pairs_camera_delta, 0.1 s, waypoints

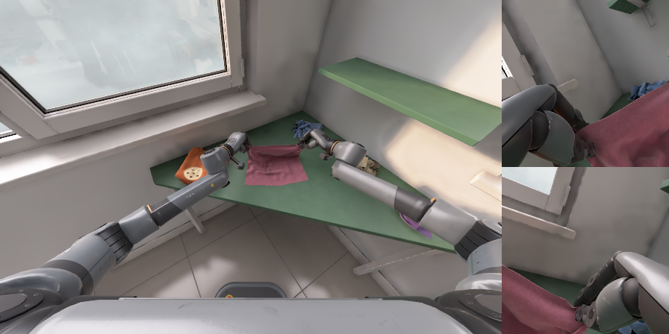R 226 -101 745, -45 23 86, -14 -97 18, 0, tips 16 41 123, 24 52 125, 6 51 126, -13 48 121. L -12 -90 740, 39 16 91, -23 97 -7, 0, tips 15 -39 124, 24 -49 124, 6 -51 126, -13 -47 120. Base. Head 0 50. Camera 1407, 0 -64 -77

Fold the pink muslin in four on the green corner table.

R: position x=+2 y=+23 z=-6 rotation rx=+2.5 ry=+0.6 rz=+0.1 thumb thumb_x=+5 thumb_y=+29 thumb_z=-14 index index_x=-2 index_y=-18 index_z=-8 middle middle_x=+0 middle_y=-12 middle_z=-6 ring ring_x=-1 ring_y=+1 ring_z=+0 | L: position x=+2 y=+21 z=-5 rotation rx=+2.5 ry=-1.6 rz=-0.9 grip=+1 thumb thumb_x=+6 thumb_y=-31 thumb_z=-15 index index_x=-2 index_y=+18 index_z=-9 middle middle_x=+0 middle_y=+10 middle_z=-5 ring ring_x=+0 ring_y=+0 ring_z=+0 | base forward=+0 left=+0 turn_left=+0.0 | head pan=+0.3 tilt=-0.1
